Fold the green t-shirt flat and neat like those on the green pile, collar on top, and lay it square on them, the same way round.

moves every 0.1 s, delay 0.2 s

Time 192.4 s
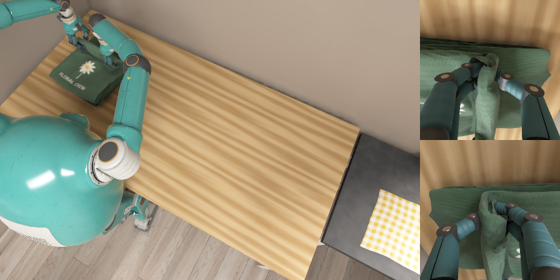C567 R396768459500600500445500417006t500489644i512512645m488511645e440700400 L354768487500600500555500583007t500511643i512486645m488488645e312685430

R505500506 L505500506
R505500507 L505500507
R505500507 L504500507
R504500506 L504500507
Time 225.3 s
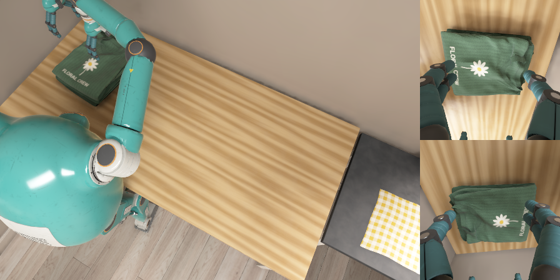C567 R397729449500600500445500417110t500435646i512563647m488563647e448678396 L354729478500600500555500583110t500564646i512437647m488437647e304664422

R502504507502500498500t500504500i500498500m500498500 L504503506503500498500t500497500
R503505510503500498500t500504500m500498500 L505505509504500498500t500496500
R503505511504500497500t500510501i500492501m500492501 L506505510504500497500t500489501i500508501m500508501
R504506513505500497500t500502500i500497500m500496500 L507506511504500497500t500498500i500504500m500504500
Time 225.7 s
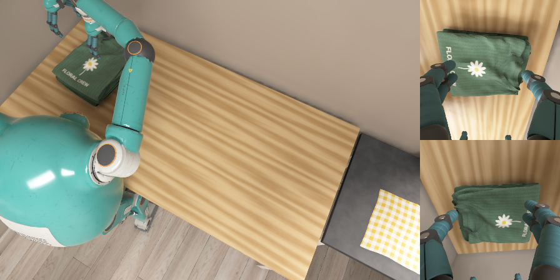C567 R397730452502600503445503417104t500440646i512561647m488561647e447678396 L355730480502600503555496583105t500560646i512439647m488439647e304665423

R504506514505500497500t500501499i500497499m500497499 L507507511504500497500i500501500m500501500
R504508515505500497500t500499499i500498499m500498499 L508508512505500497500t500493500i500507500m500507500
R504509515505500496500i500497499m500497499 L509509512506500497500t500499499i500503499m500503499
R504510515506500496500t500503500i500496500m500495500 L509510513506500496500t500498499
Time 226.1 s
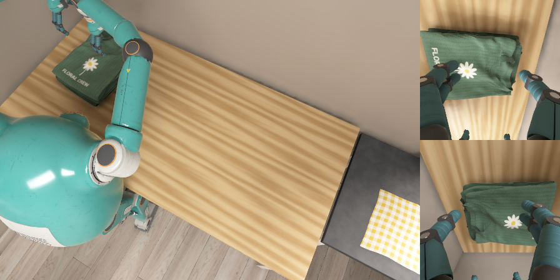C567 R399733458507599510445512417095t500443646i512556647m488556647e445679397 L359733485507599510555488583096t500556646i512444647m488444647e305667424

R505510516506500496500t500504500i500495500m500495500 L508511513506500496500t500500499i500503499m500503499
R505512516506500496500i500495500m500495500 L508512513506500496500t500498500i500505500m500505500
R504513516507500496500t500507500i500495500m500495500e494503501 L509513513506500496500t500497500i500505500m500505500
R504513515507500496500t500503500i500495500m500495500 L509514513506500496500t500496500i500506500m500506500
